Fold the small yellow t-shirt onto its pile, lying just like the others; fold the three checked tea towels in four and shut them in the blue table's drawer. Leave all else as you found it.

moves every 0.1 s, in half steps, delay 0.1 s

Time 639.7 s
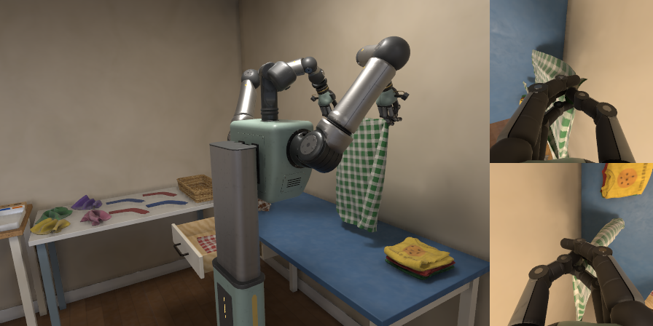C512 R654532589541587529424550457000t500504639i523494641m500517651r477493641e606477495 L613532659545587522574450545000t500501641i523504642m500485648r477500643e508482654

hold
hold
hold
hold
hold
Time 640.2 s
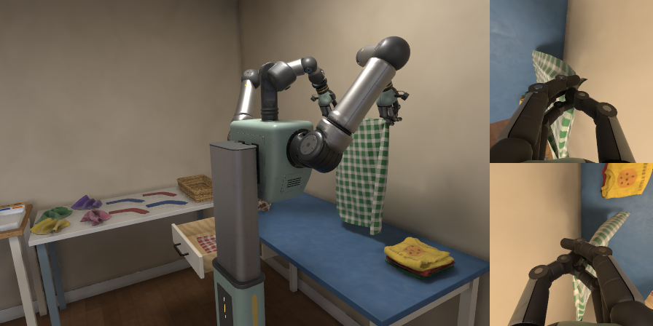C512 R654532589541587529424550457000t500504639i523494641m500517651r477493641e606477495 L613532659545587522574450545000t500501641i523504642m500485648r477500643e508482654

hold
hold
hold
hold
hold
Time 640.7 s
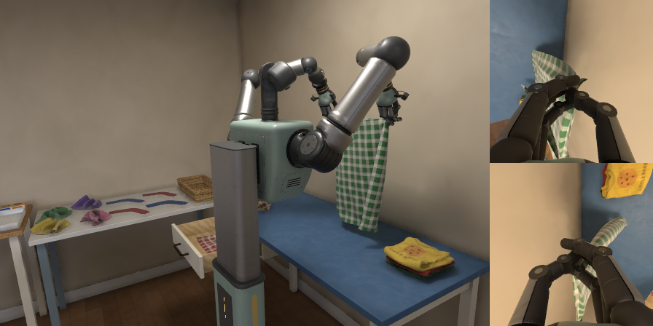C512 R654532589541587529424550457000t500504639i523494641m500517651r477493641e606477495 L613532659545587522574450545000t500501641i523504642m500485648r477500643e508482654

hold
hold
hold
hold
hold
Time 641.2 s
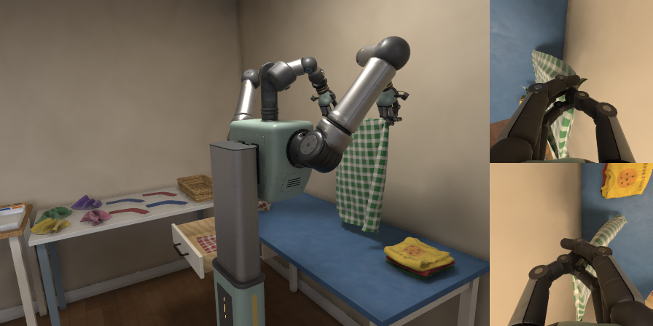C512 R654532589541587529424550457000t500504639i523494641m500517651r477493641e606477495 L613532659545587522574450545000t500501641i523504642m500485648r477500643e508482654

hold
hold
hold
hold
hold
